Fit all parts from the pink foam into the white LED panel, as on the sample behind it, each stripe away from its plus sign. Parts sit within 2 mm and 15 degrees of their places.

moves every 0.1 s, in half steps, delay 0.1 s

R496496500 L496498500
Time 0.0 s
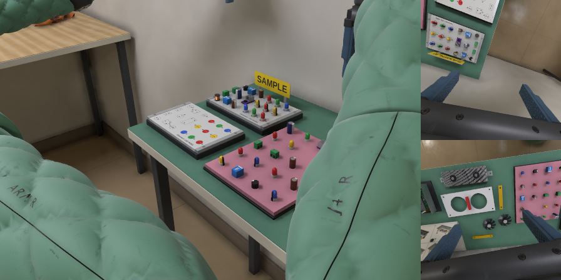C530 R554555379500600500432500573110e502553277 L496552524500600500432500573110e390548569

B500497500
B500488500
L501496497 B500477500
B500468500
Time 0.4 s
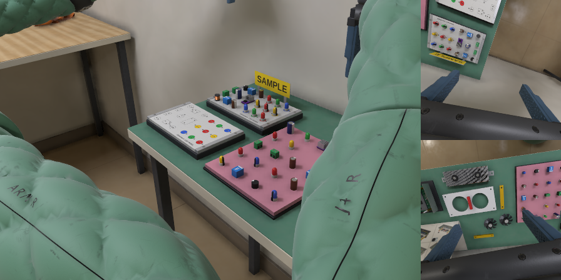C530 R556554377500600500432500573110e503553275 L498552522500600500432500573110e391548568

B500463500
B500460500
B500461500
R494492505 B500465500
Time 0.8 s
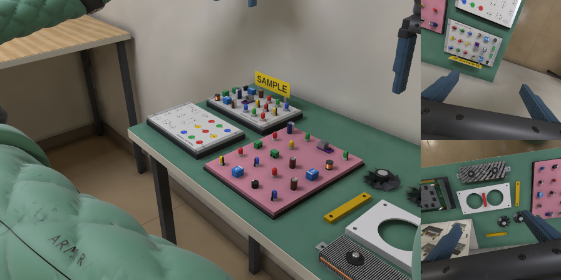C530 R568555364500600500432500573110e514553264 L510552508499600500432499573110e402548556

B500473500
B500484499
hold
hold
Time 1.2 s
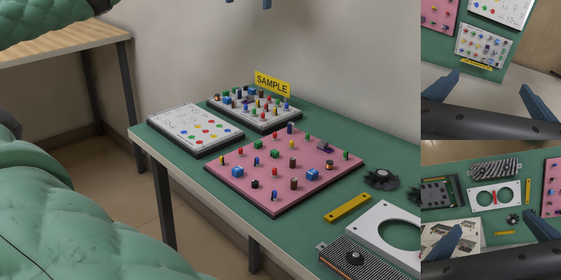C530 R575555357500600500432500573110e522553256 L517552501500600500432500573110e409548548

hold
hold
hold
R499498498 L498500492e506496495
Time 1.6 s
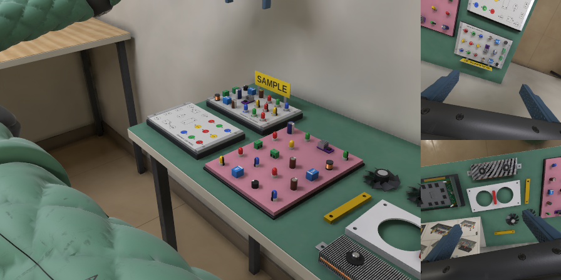C530 R574555357500600500432500573110e522553255 L516552502500600500432500574110e410548547

Re510506511 L495506485500500500460e503486496
L494512469500500500460e501468497
L494520450499502498460e500450496
L492536428499504498460e502434490
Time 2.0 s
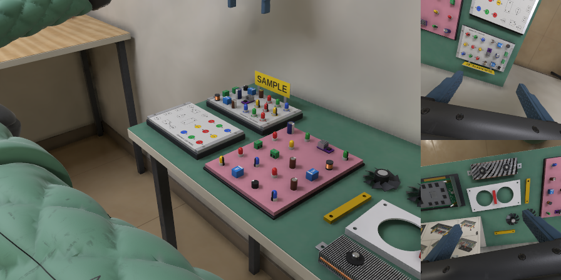C530 R574555357500600500432500573110e522552255 L516554496500600500432500574087e409543548

L495544410500502500460e511424481
L495552392500502500473e528458475
L493560384499504498500e546508471
L492562382497504499500e557530466
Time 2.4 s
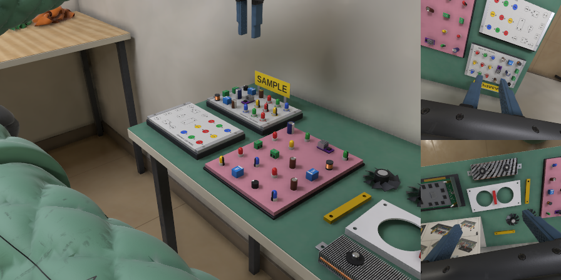C530 R574555357500600500432500574110e522552255 L515566475500600501434499575030e410530545

L491560384498504501500e560532463
L492560382500504500500e565532456
L492558377499504498500e567530450
L493558379499504498500
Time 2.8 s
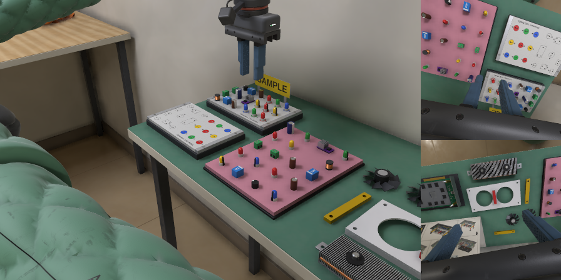C530 R574555357500600500432500573110e522552255 L514580450500600501436499577030e422535538

L492560382500504500500
L492560382
L493560384497504499500
L493552397
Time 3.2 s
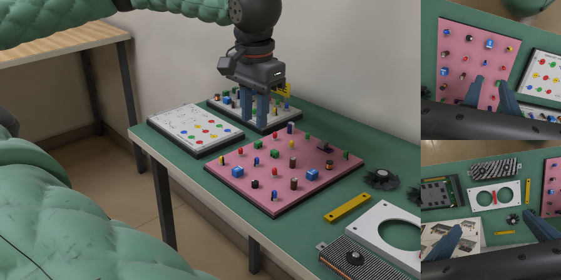C530 R574555357500600500432500573110e522553256 L513593423500600501438499579030e436541525

L494542414500502500500
L494528441500502500500
L494518461e522512472
L497506484
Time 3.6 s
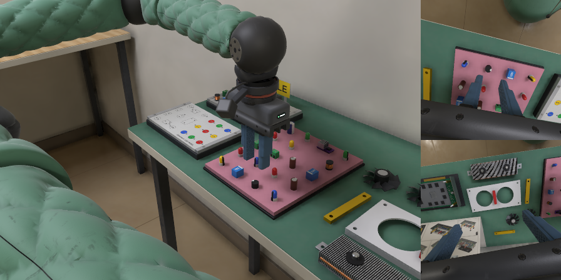C530 R574555357500600500432500573110e522553256 L513603406499600500440499580030e446547514

hold
hold
L497496499
hold
hold
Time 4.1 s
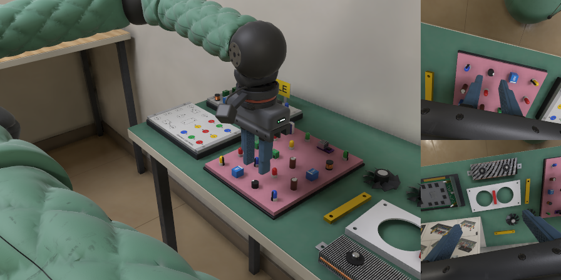C530 R574555357500600500432500573110e523553256 L512603405500600500440500580030e447546513

hold
L496494500
hold
hold
hold
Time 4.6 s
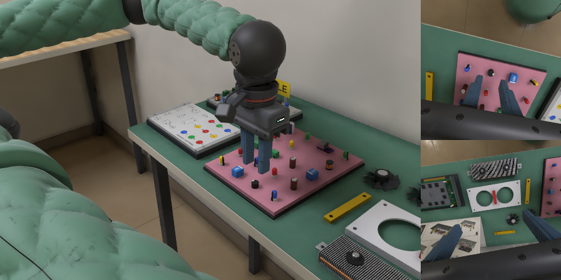C530 R574555357500600500432500573110e523553256 L512603405500600500440500580030e447546513

L496510497
L496524495
L496528497
L496528500
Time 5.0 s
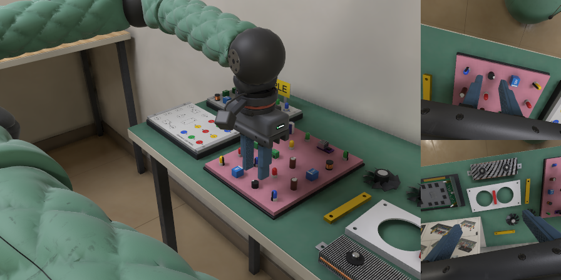C530 R574555357500600500432500573110e523553256 L512606404500600500440500580030e447548513

L496524500
L497518499
L497510499
L498506501500500500470
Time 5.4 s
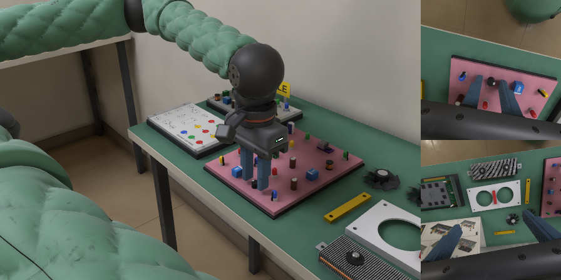C530 R574555357500600500432500573110e523553256 L512612404500600500440500580030e447551512

hold
hold
hold
hold
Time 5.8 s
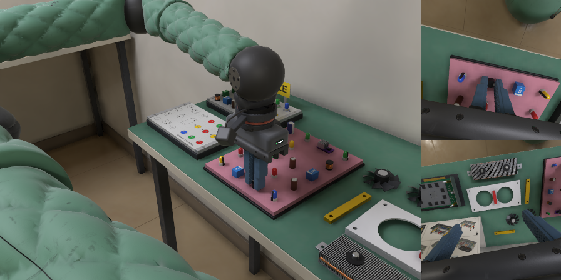C530 R574555357500600500432500573110e523553256 L512613404500600500440500580013e447552512

hold
L497494499
L497480499
L496464502
L494454507
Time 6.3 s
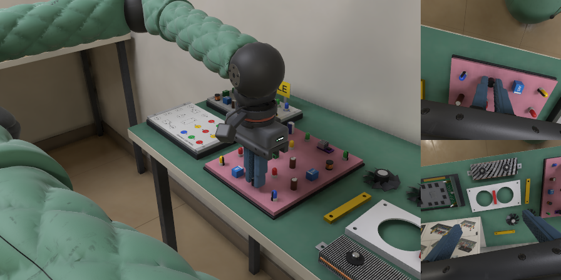C530 R574555357500600500432500573110e523553256 L512610404500600500440500580012e447551512

L492452515
L484464532e483482521
L478476551
L468482577
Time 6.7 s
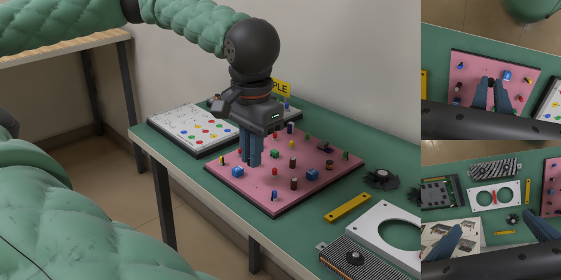C530 R574555357500600500432500573110e522553256 L510602409500600500440500580012e445546516

L460490597
L455492610
L451492616e417502577
L450494619e410502576
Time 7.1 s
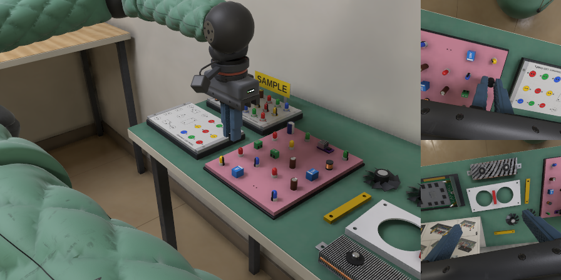C530 R574555357500600500432500573110e522553256 L501600431500600500440500580012e430546532

L449496622e406504572
L450498623e398508571
Re506510508 L451500621e402508560
L450502623
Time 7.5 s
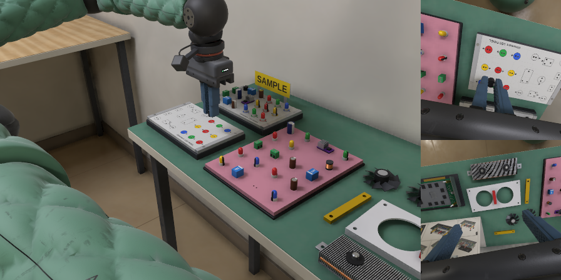C530 R574555357500600500432500573110e522552255 L491600458500600500440500580012e408546549

L450504619
L455502606
L462502587
L473502564e449502518
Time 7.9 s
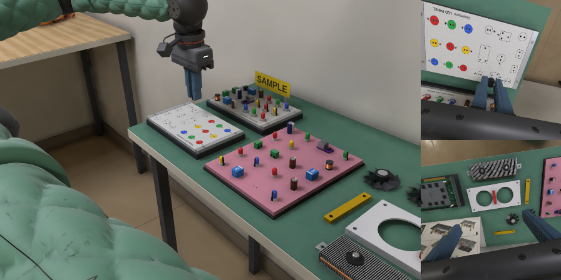C530 R574555357500600500432500573110e522553255 L481601483500600500440500580012e384548560

L484502541
L492498520
hold
hold
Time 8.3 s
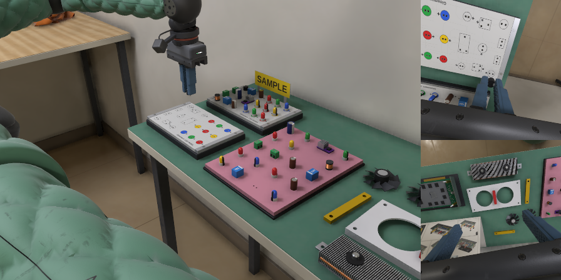C530 R574555357500600500432500573110e522553255 L478602491499600500440500580012e375548563

R496496500 L497498499
L497500499
L498514501
L498528501
L498530501499500498500
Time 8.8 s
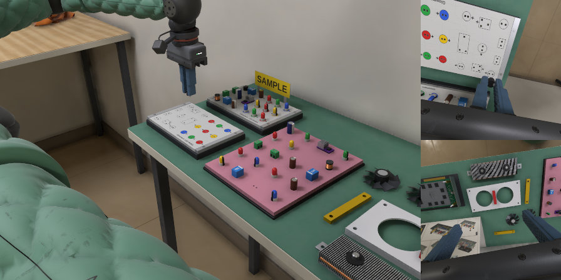C530 R574555357500600500432500573110e522553255 L478603491500600500440500580012e375549563

L498522501
L498518501
L497514499
L497510499
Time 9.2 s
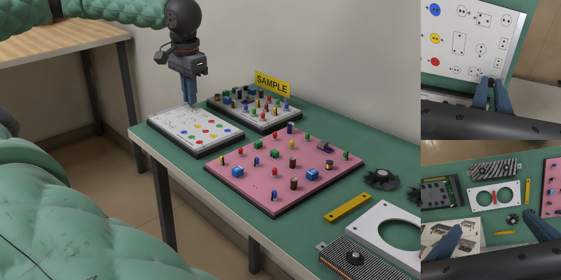C530 R574555357500600500432500573110e522553255 L478609491500600500440500580012e374552564

L497508499
L497504499
hold
hold
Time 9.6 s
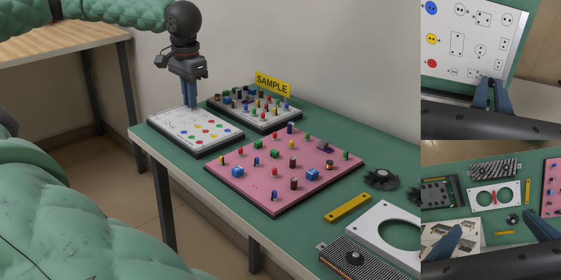C530 R574555357500600500432500573110e522553255 L478611491500600500440500580012e374553564

L497502499500500500515
L497500499500500500509
hold
L498492501
L496476502
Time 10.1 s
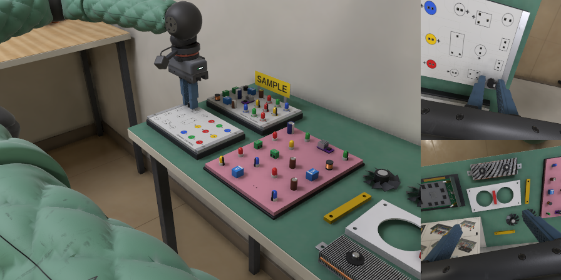C530 R574555357500600500432500573110e522553255 L478611491500600500440500580021e375554563

L497464499
L501466493
L509474487500500500510e523486493
L520480473e542490486
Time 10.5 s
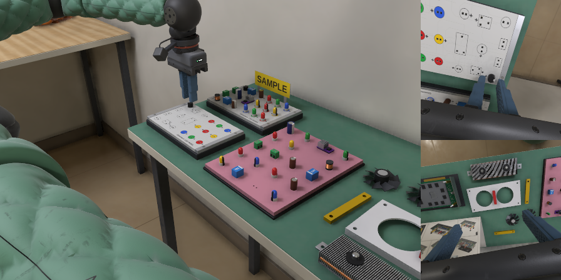C530 R574555357500600500432500573110e522553255 L478606490500600500440500580021e375551563

L530486457e558496481
L545490436e583498469
L557490420e602500458
L567492404e615502448
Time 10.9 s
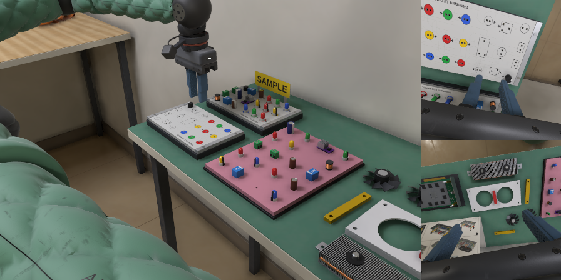C530 R574555357500600500432500573110e522552255 L486603481500600500440500580031e386548559

L574494399e616498440
L573498397e616500432
L573500397e611506427
L574504396e607512422
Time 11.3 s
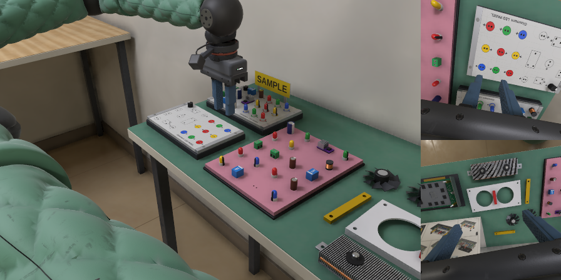C530 R574555357500600500432500573110e522553256 L502602459499600500440499580031e411547547

L573508401e599512420
L565510409e590514419
L554510423e571510431
L539506446e552514446
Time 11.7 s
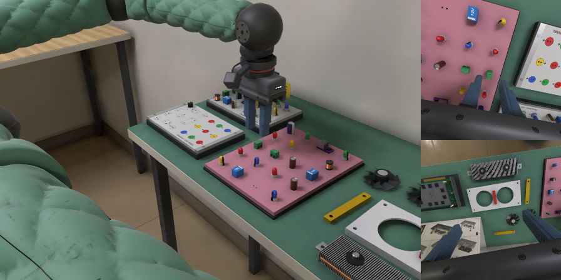C530 R574555357500600500432500573110e522553256 L518604438499600500440499580031e432548530

Re506508508 L522504467e534514464
L508500485
hold
hold
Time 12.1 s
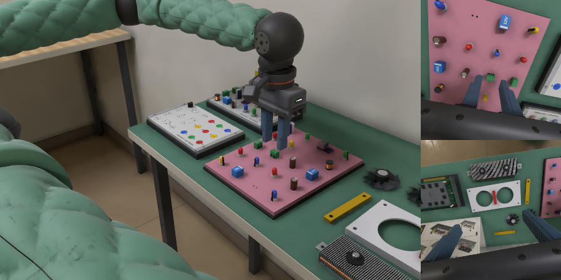C530 R574555357500600500432500573110e522553256 L524606429500600500440500580031e439549523

hold
L498512501
L498524501
L498524501
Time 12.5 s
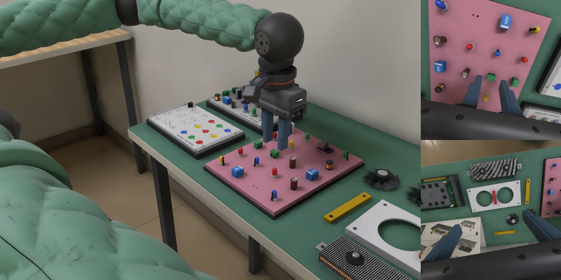C530 R574555357500600500432500573110e522553256 L524607429500600500440500580031e439550523

L498518501
L496510500
L496506500500500500469
hold
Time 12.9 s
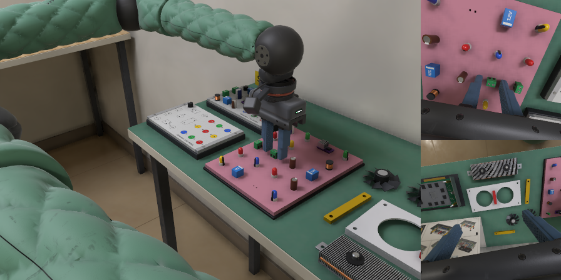C530 R574555357500600500432500573110e522553256 L524612429500600500440500580031e439553523

hold
hold
L498494501
L497480499
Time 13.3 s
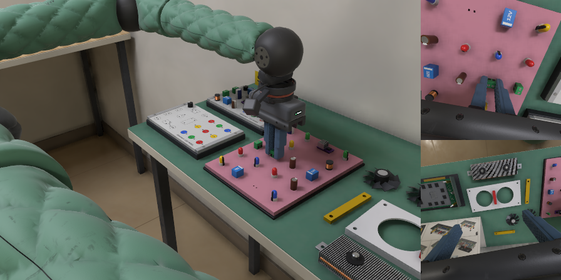C530 R574555357500600500432500573110e522553256 L524612429500600500440500580015e439553523

L497464499499502498500
L494454505500504500500
L485452514500510500500e495478504
L473462526500520500500e481482520
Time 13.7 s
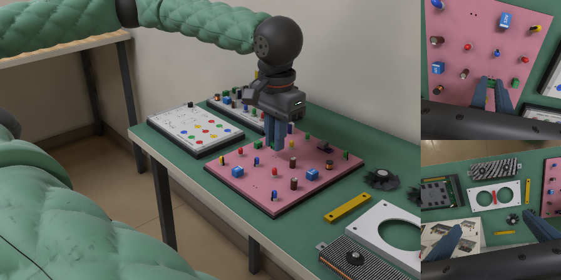C530 R574555357500600500432500573110e522553256 L524606430500600500441500581015e439550523

L460474541500530500500e469494533
L442484559500546500500e449500551
L428488576500560500500
L416490589501570502500
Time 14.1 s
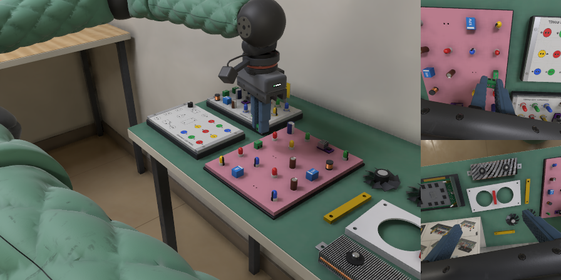C530 R574555357500600500432500573110e522553256 L516601438501600500462500592015e430546532

L410492594501574502500
L408496595501574502500e398512571
L407500598501576502500e390510568
L407502598501576502500e389510560
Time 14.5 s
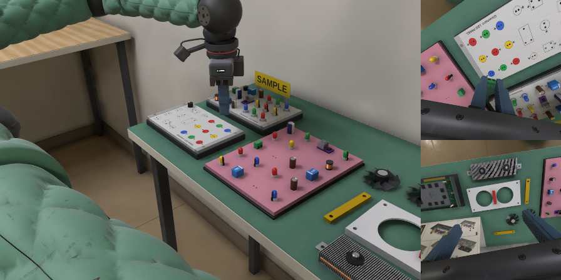C530 R574555357500600500432500573110e522553255 L497599459501600500515500599015e408548549

L408504595501574502500e384516555
L417506586501568502500e396518543
L433504569501556502500e414512532
Re509510509 L453502549501540502500e439508520
